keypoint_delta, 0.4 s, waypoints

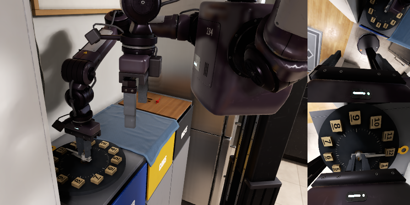R -211 482 646, 0 100 0, -90 0 43, 17. L -25 211 444, 0 100 0, 15 0 99, 110. Base. Camera 553, 2 40 91, 100 -5 0

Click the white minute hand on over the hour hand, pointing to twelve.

R500499501512500497489500508 L500500501501500500501500500 B500500500
